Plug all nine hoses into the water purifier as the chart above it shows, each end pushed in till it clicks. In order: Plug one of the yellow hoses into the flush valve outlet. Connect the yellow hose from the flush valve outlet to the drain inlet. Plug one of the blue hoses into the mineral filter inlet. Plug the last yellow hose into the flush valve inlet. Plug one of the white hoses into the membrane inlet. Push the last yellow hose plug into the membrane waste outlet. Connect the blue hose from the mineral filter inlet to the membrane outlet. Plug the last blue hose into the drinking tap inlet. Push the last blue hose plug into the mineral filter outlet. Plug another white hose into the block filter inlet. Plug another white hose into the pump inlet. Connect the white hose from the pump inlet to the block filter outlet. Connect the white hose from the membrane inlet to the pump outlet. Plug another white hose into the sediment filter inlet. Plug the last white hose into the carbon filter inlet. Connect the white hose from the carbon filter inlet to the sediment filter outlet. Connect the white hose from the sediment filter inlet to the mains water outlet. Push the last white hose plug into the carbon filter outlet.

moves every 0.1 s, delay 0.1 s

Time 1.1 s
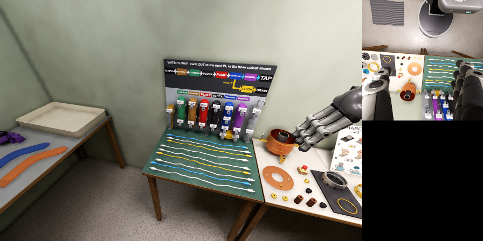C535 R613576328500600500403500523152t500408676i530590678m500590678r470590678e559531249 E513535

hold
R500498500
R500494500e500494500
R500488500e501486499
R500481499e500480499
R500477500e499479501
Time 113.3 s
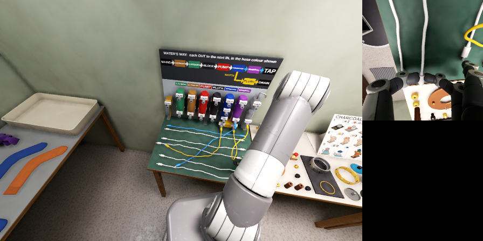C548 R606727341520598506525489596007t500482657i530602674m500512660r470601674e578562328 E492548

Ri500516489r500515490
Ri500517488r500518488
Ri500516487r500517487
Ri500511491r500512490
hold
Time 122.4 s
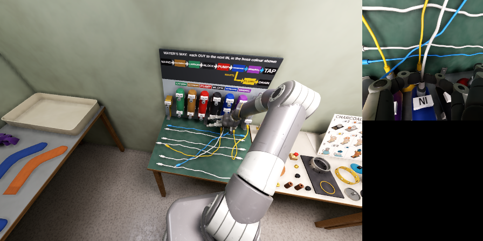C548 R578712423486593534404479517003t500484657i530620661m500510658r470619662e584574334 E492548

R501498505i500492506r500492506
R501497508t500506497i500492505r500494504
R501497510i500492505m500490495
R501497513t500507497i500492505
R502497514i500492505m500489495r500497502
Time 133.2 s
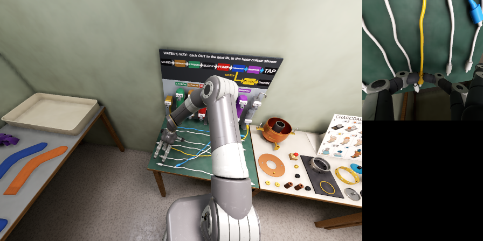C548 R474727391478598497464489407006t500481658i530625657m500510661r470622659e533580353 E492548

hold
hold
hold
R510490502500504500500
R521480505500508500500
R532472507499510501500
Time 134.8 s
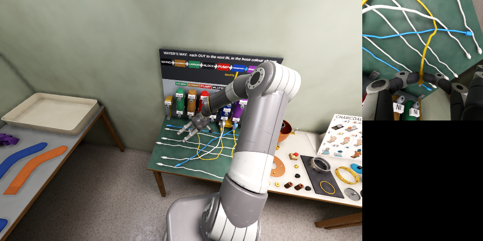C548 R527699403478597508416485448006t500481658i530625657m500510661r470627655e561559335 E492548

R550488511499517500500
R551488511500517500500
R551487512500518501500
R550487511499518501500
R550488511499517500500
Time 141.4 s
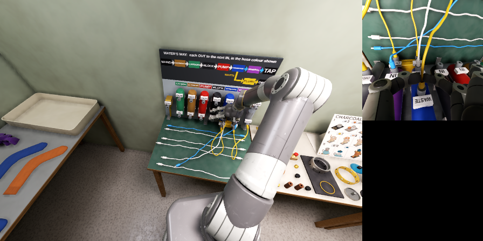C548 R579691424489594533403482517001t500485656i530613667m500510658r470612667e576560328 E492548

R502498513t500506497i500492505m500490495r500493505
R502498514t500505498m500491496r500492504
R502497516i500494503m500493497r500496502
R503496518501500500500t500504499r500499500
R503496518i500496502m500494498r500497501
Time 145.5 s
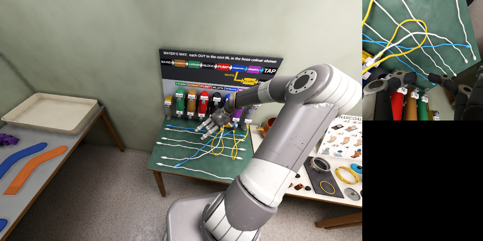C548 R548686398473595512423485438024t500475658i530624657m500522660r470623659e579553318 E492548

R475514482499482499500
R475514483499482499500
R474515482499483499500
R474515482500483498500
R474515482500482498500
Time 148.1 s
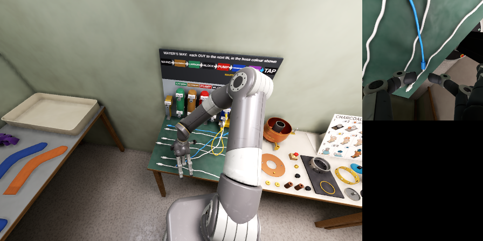C548 R496719360488598484537489408024t500475658i530624657m500522660r470623659e553569345 E492548

R501517497500484500500
R501524497500484500500
R500525498500489500500
R500520498
R500513501500500500500
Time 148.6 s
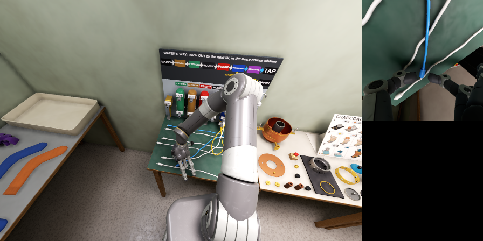C548 R496728358491598481555489417024t500475658i530624657m500522660r470623659e551577350 E492548

R499507504501502500500
R498506505
R499507503
R500508501
R501507499
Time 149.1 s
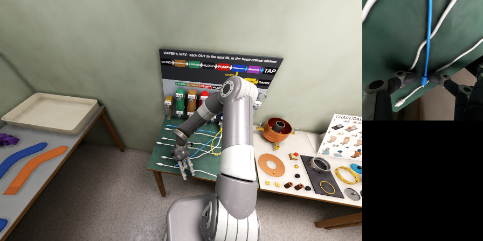C548 R496733360491598482555490417023t500476657i530624657m500522660r470623659e549581352 E492548

R501507499
Rt500498502
hold
Rt500497503
hold
R501505499t500496503
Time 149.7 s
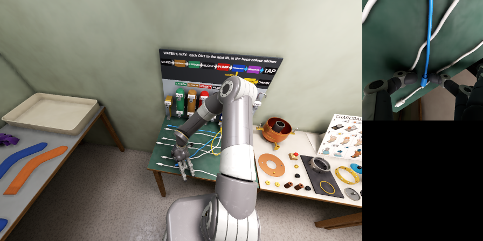C548 R495734360490598484555492417022t500477656i530624657m500523660r470623659e549581353 E492548

R501501499
R501497498t500496503
R502497496t500496503
R502499494
R500500494
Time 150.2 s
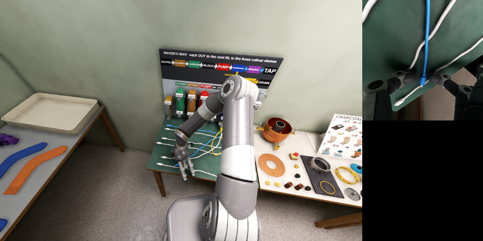C548 R496732359491598483555490417025t500474659i530624657m500522660r470623659e549580352 E492548

R498501497
R498505499t500501500
R499508499
R500508499t500501500
R501508498t500501501
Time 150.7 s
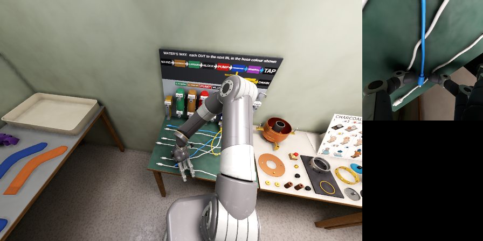C548 R495733358490598483554491417025t500474658i530624657m500522660r470623659e548580352 E492548

hold
hold
Rt500505500m500496500r500502498
hold
Rt500501500m500499500
Rt500505498i500497503m500492497r500501499
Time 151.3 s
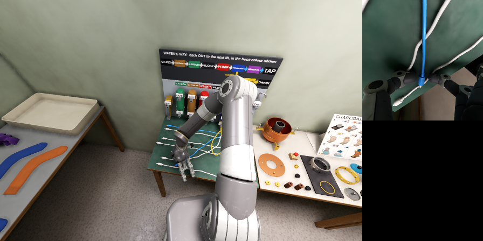C548 R495733359490598484555492417024t500475658i530624657m500523660r470622659e548580352 E492548

Rt500512494i500495504m500481491r500498502
Rt500519490i500493506m500472483r500495504
Rt500520490i500492506m500475485r500492506
R502505496t500519491i500492506r500492506
R502503496t500520491i500492506m500478487r500495503
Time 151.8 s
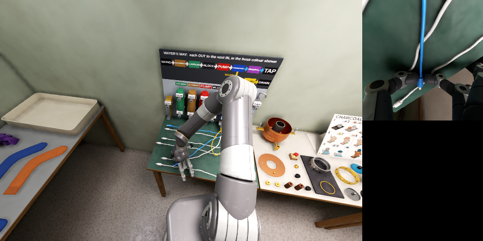C548 R495734359490598484555492417008t500479655i530618662m500511655r470615666e548580352 E492548

R502499496t500520490i500492505m500477486r500499501
R502494497t500521490i500492505m500475485r500501500
R501488499t500521489i500492505m500473483
R500485500t500521487i500492505m500472481r500501499
R500487500i500492504r500498501
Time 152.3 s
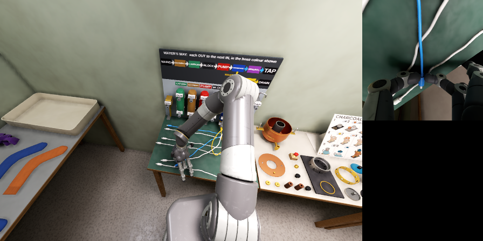C548 R496732358491598482554490417007t500483657i530607670m500513658r470607671e549578351 E492548

R500492500i500492504m500471479r500496502
hold
Ri500496502r500496502
Rr500495502
hold
Ri500515492r500517489
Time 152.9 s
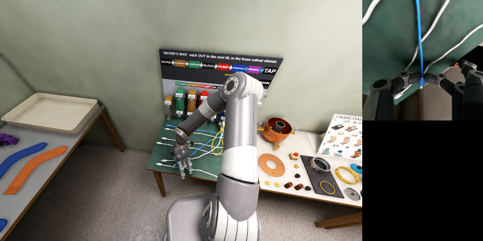C548 R496727358491598482555490417007t500484658i530595676m500514659r470600674e550576349 E492548

Ri500519489
Ri500519488r500518487
Ri500518487r500513489
Ri500513490
Ri500509492
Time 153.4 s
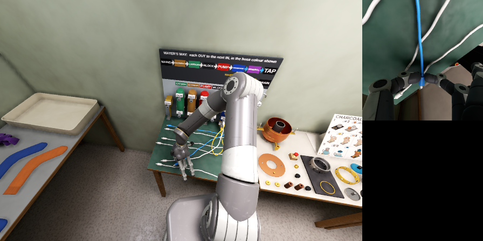C548 R496727358491598482554490417007t500484658i530620661m500514659r470623658e550576349 E492548

hold
hold
hold
hold
R506493504500504500500
R512485508500509499500
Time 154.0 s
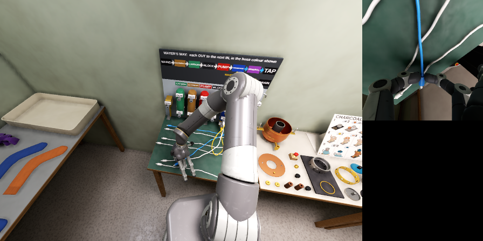C548 R496727358491598482555490417007t500484658i530626655m500514659r470626655e550576349 E492548

R518479512500514499500
R521476514500517499500
R522476515499518499500
R522477515499518499500
R522479515500517499500
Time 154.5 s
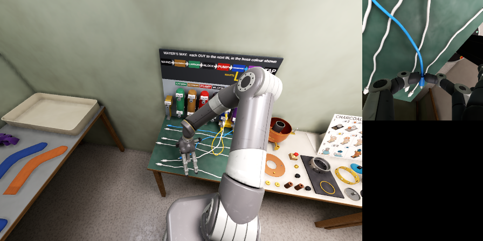C548 R505716364488598484530488405007t500484658i530626655m500514659r470626655e559567342 E492548

R522480515500517499500
R522482515499518499500
R522483515499518499500
R522484515499517499500
R522485514499517499500
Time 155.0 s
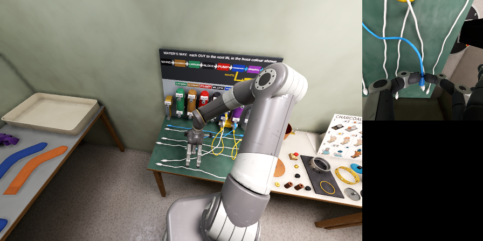C548 R517705373485598488496487401007t500484658i530626655m500514659r470626655e566560333 E492548

R522485515499518499500
R522485515499518499500
R522485515500517499500
R522485515500517499500
R522486514499518499500
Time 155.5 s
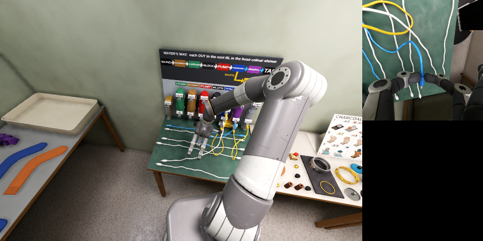C548 R530696381484598492464486408007t500484658i530626655m500514659r470626655e570555326 E492548

R522486515499518499500
R522486515499517500500
R522486515499517500500
R522486515499518499500
R522486515499518499500
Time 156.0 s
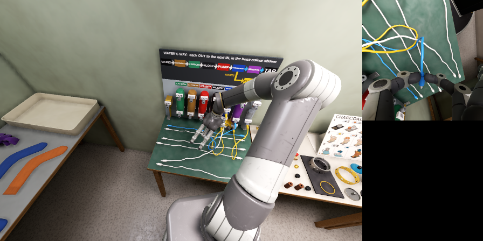C548 R542688389482598496435485426007t500484658i530626655m500514659r470626655e572553322 E492548

R522486515499517500500
R522486515499517500500
R522486515499518500500
R522486515499518500500
R522486515499517499500
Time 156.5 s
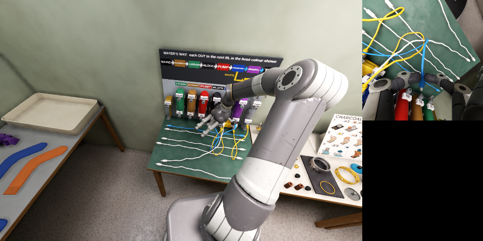C548 R554681398482598500413484453006t500485658i530626655m500514660r470626655e572551320 E492548

R522485515499517499500
R522486515499517500500
R522486515499517500500
R523486515499518500500
R522485516499518501500
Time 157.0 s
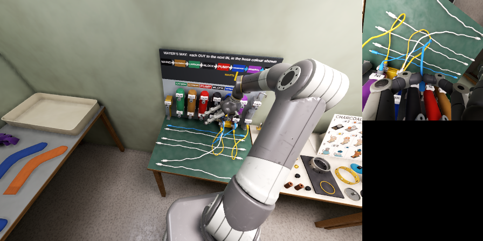C548 R566673406483598504403483485000t500487656i530626655m500510657r470626655e573552320 E492548

R522486517499517501500
R521489518499516500500
R515496518499510500500
R507502516500504500500
R502504511
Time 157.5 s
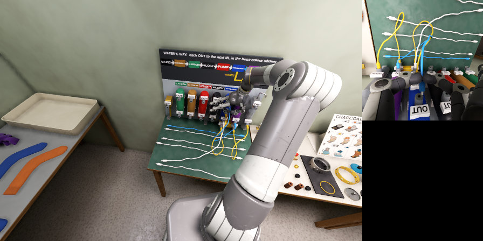C548 R577666416483598507403482514000t500487656i530626655m500510657r470626655e573555324 E492548

R501502506
R501500502
hold
R500500500
hold
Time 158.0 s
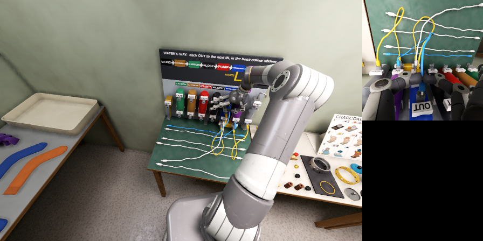C548 R578667419483598507403482515000t500487656i530626655m500510657r470626655e574557326 E492548

hold
hold
R500499499497501500500
R499499498494501501500
R499499498491501502500
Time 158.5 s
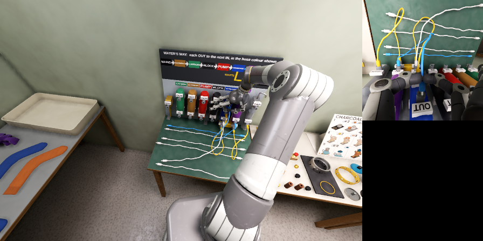C548 R578667419483598506403482516000t500487656i530626655m500510657r470626655e574558327 E492548

R499499497489501502500
R499499496488501502500
R499499496488501502500
R500499497491501501500
R499500498494501501500
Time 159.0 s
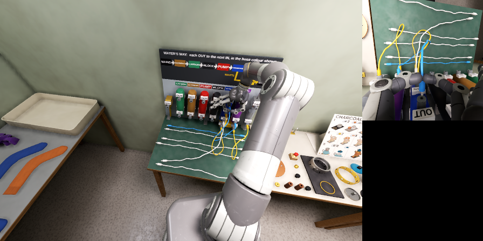C548 R578667416479597487404482521000t500487656i530626655m500510657r470626655e573566335 E492548

hold
R500500499499500500500
hold
hold
hold
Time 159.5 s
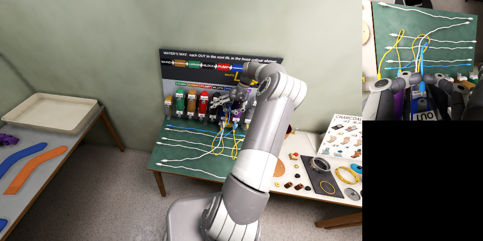C548 R578667416478596482404483523000t500487656i530626655m500510657r470626655e572568337 E492548

hold
hold
hold
R501497504499500500500
R502495508
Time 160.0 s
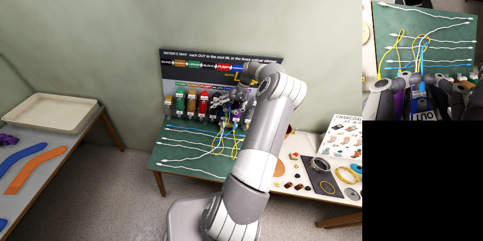C548 R578666416478596482404483523000t500487656i530626655m500510657r470626655e572568337 E492548

R501498508
R501500506
R501502505
R500504504
R500504503
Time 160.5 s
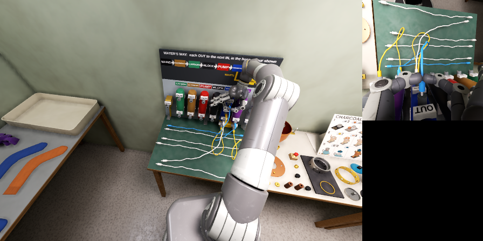C548 R578666420478596481404483523000t500487656i530626655m500510657r470626655e572572340 E492548

R500502503
R500500503
hold
hold
R501499503
R501499504
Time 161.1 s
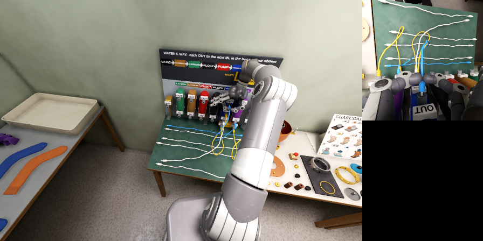C548 R578667421478596481404483523000t500487656i530626655m500510657r470626655e572574342 E492548

R501499506
R501499508
R501499509
R502499510
R502499511
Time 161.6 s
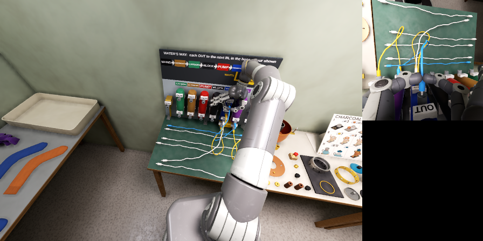C548 R578667422478596481404483524000t500487656i530626655m500510658r470626655e572575343 E492548

hold
hold
R502499511502499499500
R502499511503499499500
R502499512
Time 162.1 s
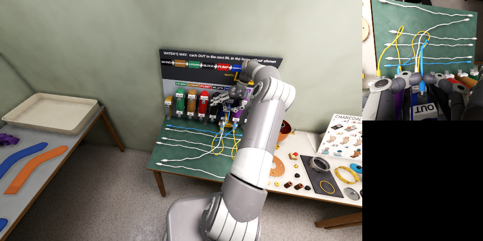C548 R579667422478596482404483524000t500487657i530626655m500510658r470626655e572575343 E492548

R501499513
hold
R502499513
hold
hold
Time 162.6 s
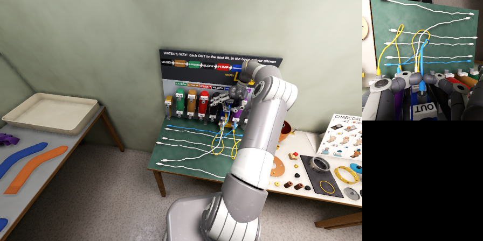C548 R579667423478596483404483523000t500487657i530626655m500510658r470626655e572574343 E492548

R500499503
R499500494
R498501489
R498500487
R499498492
